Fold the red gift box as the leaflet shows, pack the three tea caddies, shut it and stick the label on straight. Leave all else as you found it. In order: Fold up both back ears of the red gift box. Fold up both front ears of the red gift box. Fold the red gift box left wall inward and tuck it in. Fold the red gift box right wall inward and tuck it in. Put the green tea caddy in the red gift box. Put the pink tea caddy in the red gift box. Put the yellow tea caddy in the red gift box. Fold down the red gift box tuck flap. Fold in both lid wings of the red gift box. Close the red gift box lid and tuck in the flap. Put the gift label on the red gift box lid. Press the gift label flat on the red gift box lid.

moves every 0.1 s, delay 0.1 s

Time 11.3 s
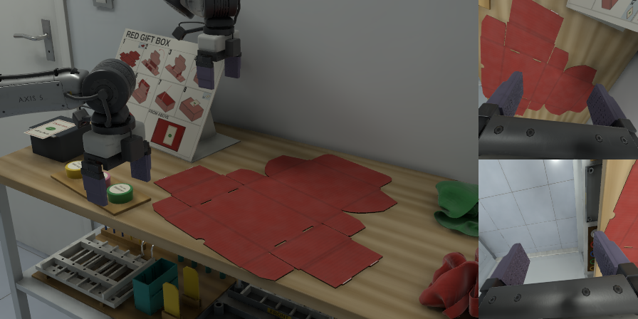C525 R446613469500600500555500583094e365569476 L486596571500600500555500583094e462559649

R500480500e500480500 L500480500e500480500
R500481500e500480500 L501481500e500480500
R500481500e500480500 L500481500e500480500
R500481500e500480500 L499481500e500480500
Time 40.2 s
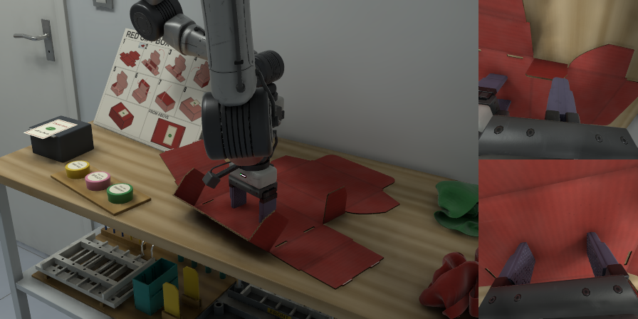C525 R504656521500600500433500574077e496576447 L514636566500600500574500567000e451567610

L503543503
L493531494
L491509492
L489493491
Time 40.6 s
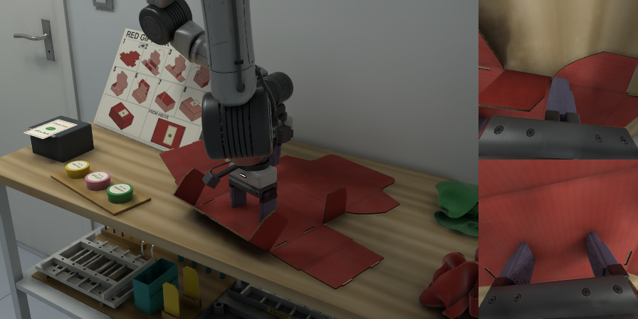C525 R504656521500600500433500574077e496576447 L516649568500600500574500567000e453569606

L487485489
L485483487502500498500
L483483485505500495500
L481485483506500493500
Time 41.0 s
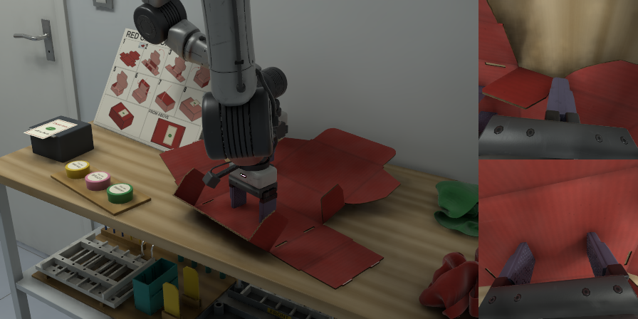C525 R504656521500600500433500574077e496576447 L513643565502600502574497567000e449568607

L481487482507501493500
L480490482507501493500
L480493481507500492500
L479496481507500492500
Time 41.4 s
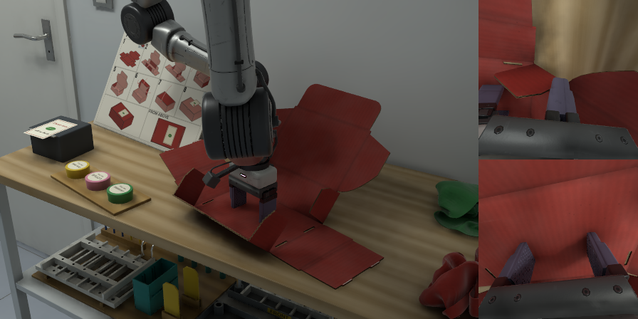C525 R504656521500600500433500574077e496576447 L505637558516598514573479565000e439569603

L479498481507500492500
L481501483506500493500
L483504484506500494500
L487505488505500495500
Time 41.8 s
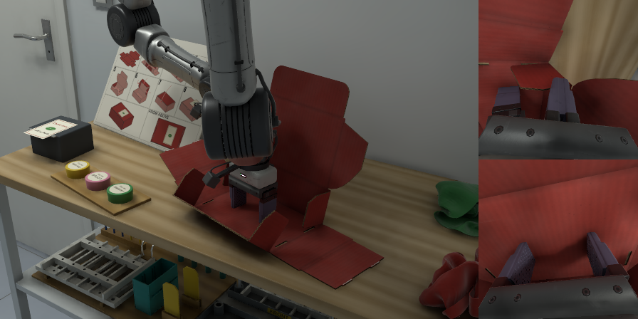C525 R504656521500600500433500574077e496576447 L499636552526594523570465563000e434570599

L490504491503500496500
L494502496
hold
hold
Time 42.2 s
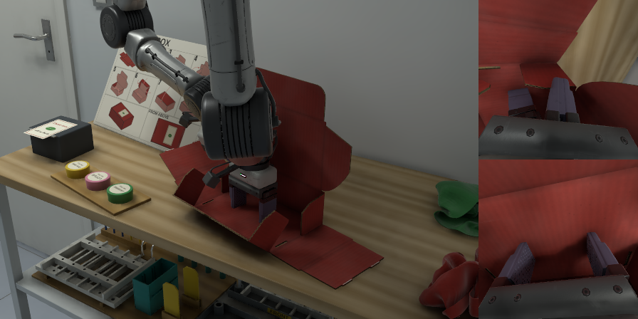C525 R504656521500600500433500574077e496576447 L495637548532591528567458561000e431570595

hold
R501486496
R502464495 L499500500
R504449496503500497500
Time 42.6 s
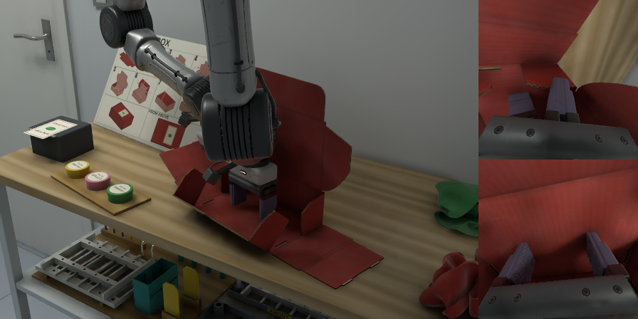C525 R505651520500600500433500574077e496576445 L494637548531591528567458561000e431570595

R505449495505500495500e505494474 L500500500501500500500
R507458482505500494500 L500501500
R510469469506500494500
R511484456506501494500
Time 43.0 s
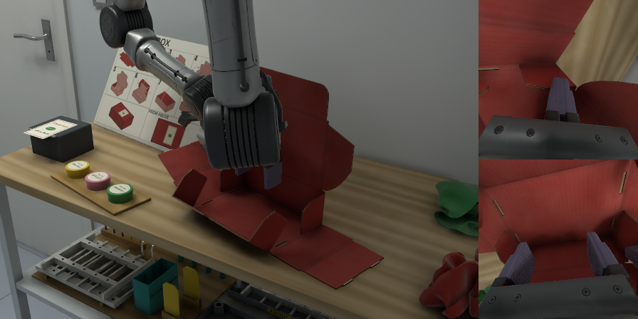C525 R508630513509599508433500574077e498572429 L495637548532591528567458561000e431570595

R513494451506501493500
R513498449506501493500
R513501450506501493500e505471450
R511513458506500493500
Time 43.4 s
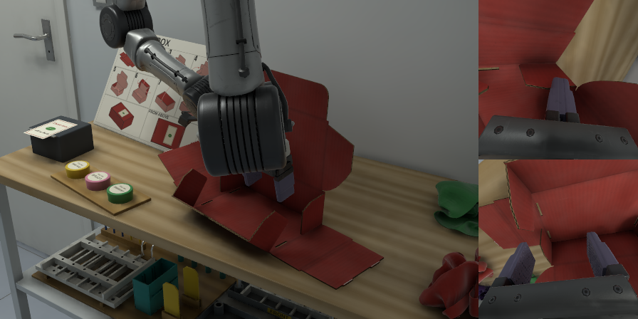C525 R512629494518597515434500575077e498564411 L495637548532591528567458561000e431570595

R508527469505500494500
R503540485504501496500
R501546498502500498473
R510536514499500501500
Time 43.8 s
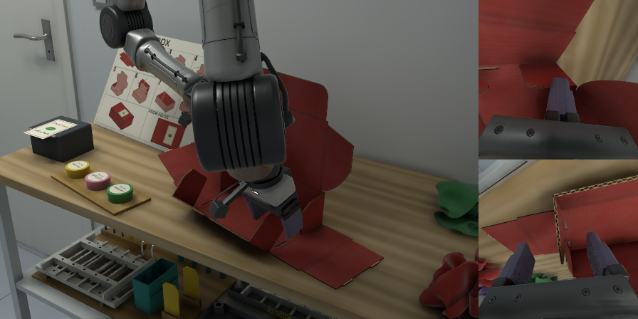C525 R515642483525594522435500576077e497558401 L495637548532591528567458561000e431570595

R520521523495500505460
R522513523492500509460
R516516518490500511462
R509515512491500509500
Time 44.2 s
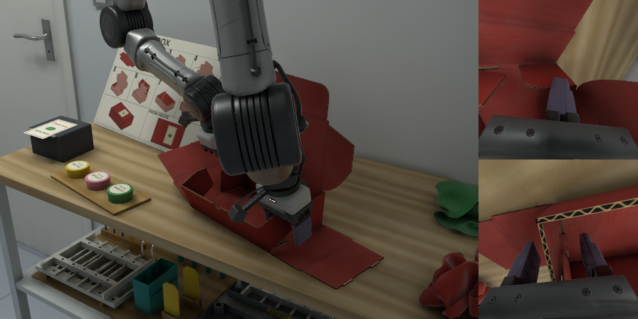C525 R524651493514598512435500576050e505566416 L495637548532591528567458561000e431570595

R505512507494500506462
R502508504e508503511
R501505505499500501468
R500503503500500500500
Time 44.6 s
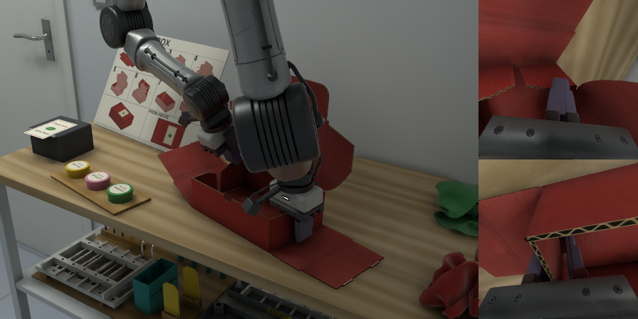C525 R526653496507600506435500576014e509568422 L495637548532591528567458561000e431570595

hold
hold
L498499501499499500500
L489487501496494500500
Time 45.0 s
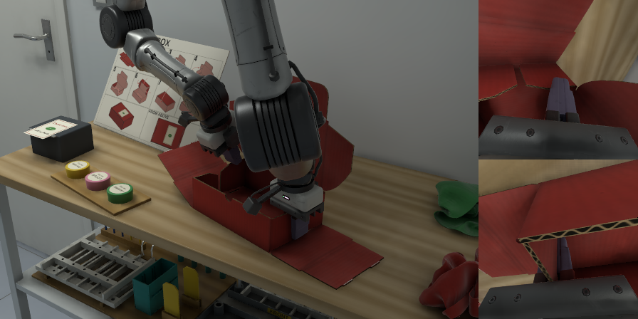C525 R526654496507600507434500575003e509568423 L494637548532591528567458561000e431570595

R500503499 L480475502491488501500
R499503499 L475480508486482501500
L475491516484478500525e472482519
L474497520483476500500
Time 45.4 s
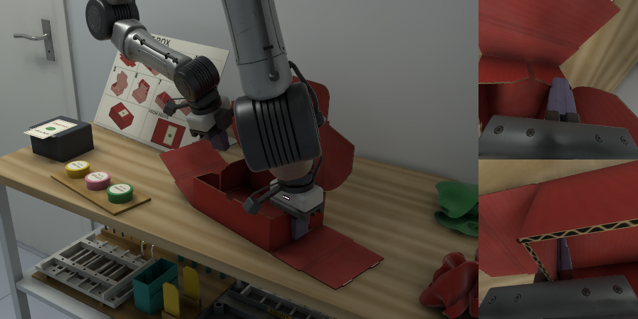C525 R526654496508600507434500575003e509568423 L485629552525595518550472582000e419564601

L475498520482476501500
L475499520482476501500
L476499520482476501500
L476498520482476501500
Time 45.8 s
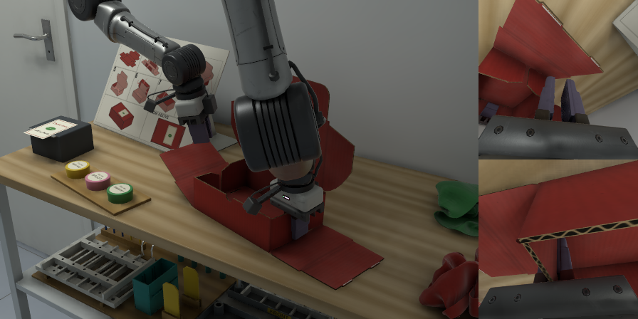C525 R526654496507600507434500576003e509568423 L474629561519598499516498599023e408553611

L476498520482476501500
L476498520482476501500
L477499520482476500500
L477501520482476500500
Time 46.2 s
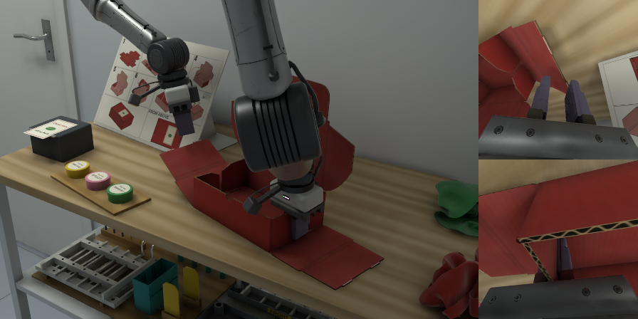C525 R526654496508600507435500576003e509568423 L464628569522596480480525595025e399540620

L478505519482476501500
L485514512483476501500
L493526505484478501500
L499540499488484500500
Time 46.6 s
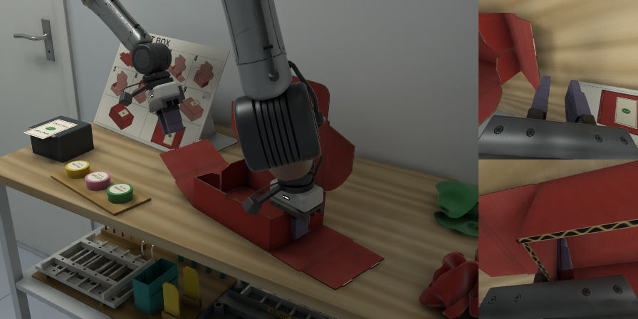C525 R526654496508599507435500576003e509568423 L458632575529590466452544576025e396533624

L503547498494492500500
L502531497497497500500
L501511500
hold
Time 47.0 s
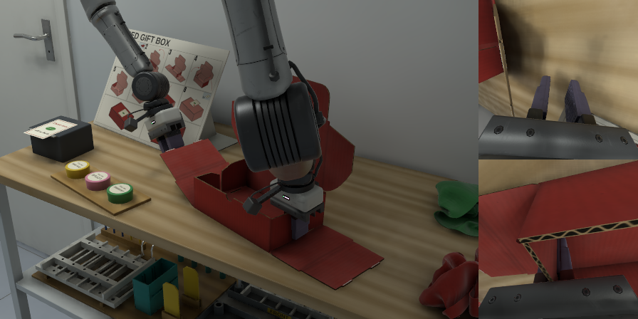C525 R526654496508599507435500576003e509568423 L458647574533586462443551565025e403542621

hold
hold
hold
L510487487498500498540
L520475475496500496540
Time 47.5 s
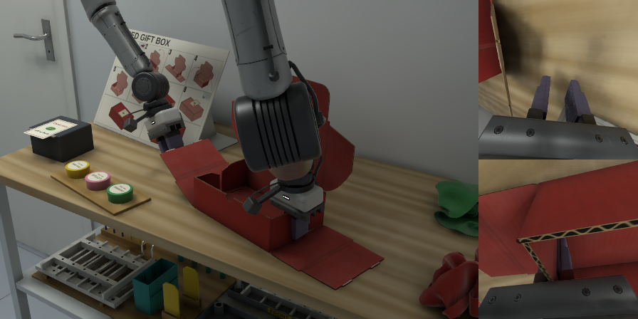C525 R526654496508599507435500576003e509568423 L459647574533586462444550565025e403542621

L522469472496500496540
L520469478497500497540e494499495
L518473480498500498540
L518479480499500499532
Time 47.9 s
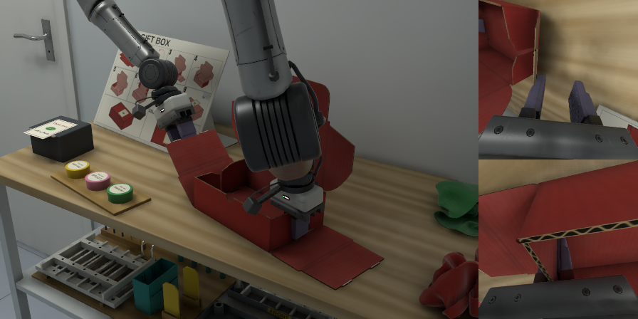C525 R526654496508599507435500576003e509568423 L469632562537582457446557562045e400542618

L519486477
L521492477
L523498475
L523503474
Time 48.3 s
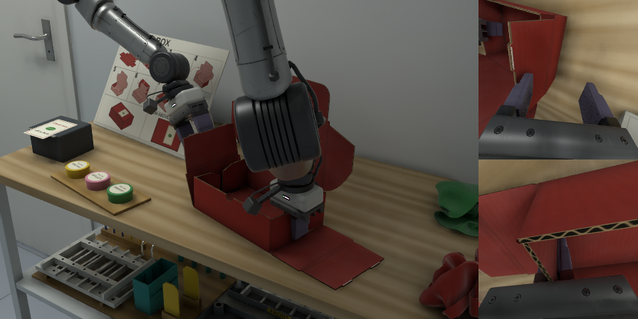C525 R526654496508599507435500576003e509568423 L478628552538582457447558562068e400549609

L521507476
L518511480
L515514483
L512516486
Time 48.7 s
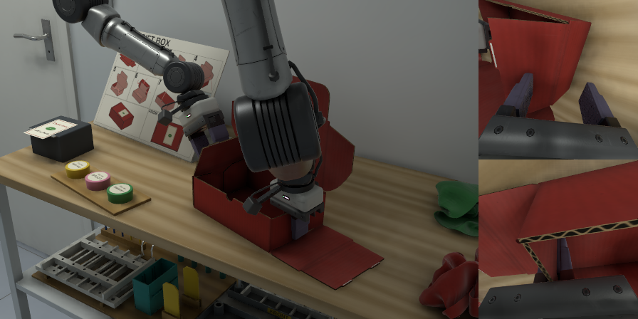C525 R526654496508599507435500576003e509568423 L486632542538582456447558562069e405557599

L510519488
L509520490501500501487
L508513491503500503500
L508506491505500505480
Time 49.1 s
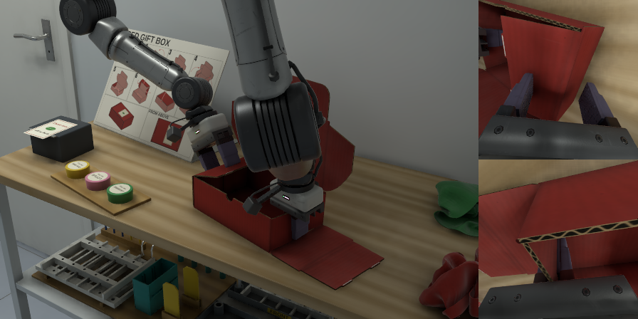C525 R526654496508599507435500576003e509568423 L489639538537582457446557562068e409562595

L505508494509500508500
L501514499512500511469
L499517501514500512500
L498517502515500513460e514510478
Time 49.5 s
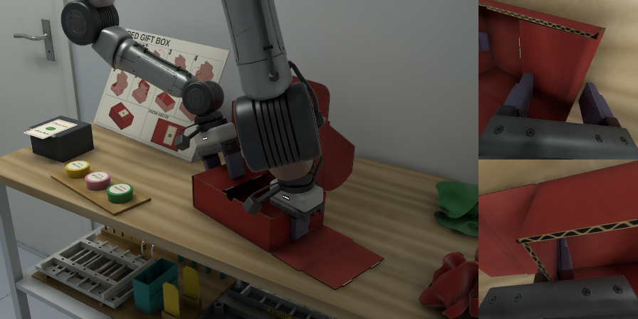C525 R526654496508599507435500576003e509568423 L491643536526591469440541569068e412566585

L497516503515500513460
L496513505514499513460
L496511504514500513490
L496508504513500511490
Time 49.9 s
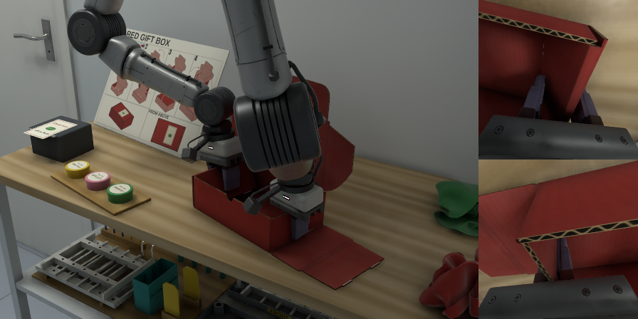C525 R526654496508600507435500576003e509568423 L489649538508599490435513575033e418569576

L498504502507500506490
L499502500502500502490
hold
L502501497499500500497
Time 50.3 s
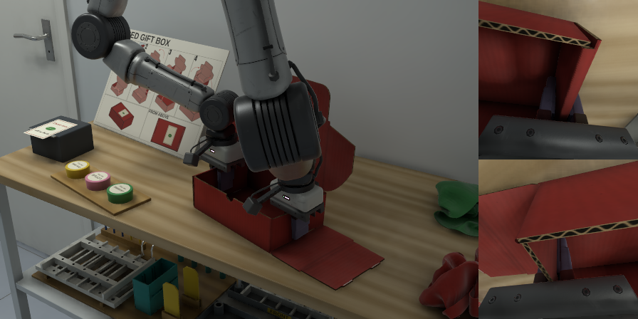C525 R526654496508599507435500576003e509568423 L488650540500600501434499576011e421571572

hold
L502501497499500499500
L502500497496500496500
L501499498493500494500
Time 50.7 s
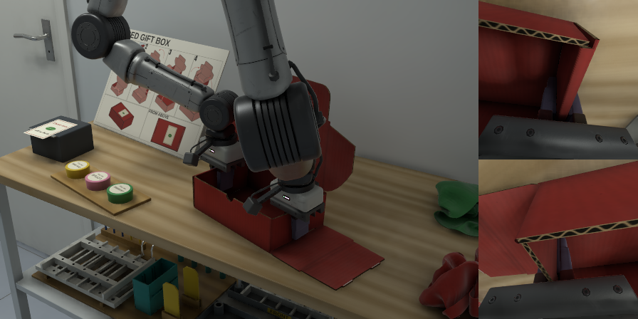C525 R526654496508600507435500576003e509568423 L488650540501600498435502576010e420571573

L500497499494500494500
L499496500496500496500
L499496501499500499500
R499503499500500499518 L500496502502500502497
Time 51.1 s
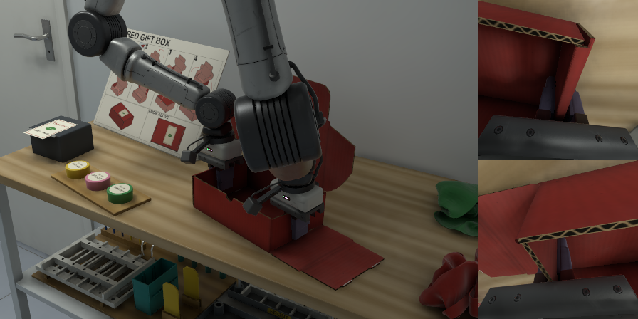C525 R526653496507599507434499576003e509568423 L488650540505600495434507575012e418570575

L500497501503500503500
L500500500503500502500
R500501498 L500506500
R499500499 L500512499
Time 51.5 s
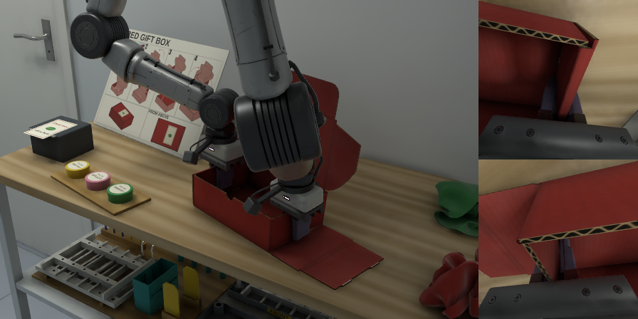C525 R526653496507599507435499576019e509568423 L488650540500600501434499576009e420571573

R499500499 L500516499499500500500
L499518499
L499514500
hold
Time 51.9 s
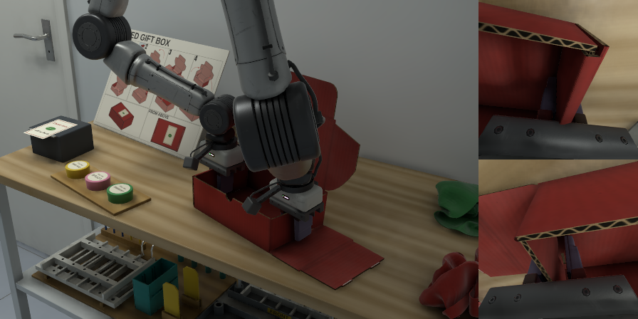C525 R526653496508599507434500576021e509568423 L488653540500600500435500576010e422571572

hold
hold
hold
hold
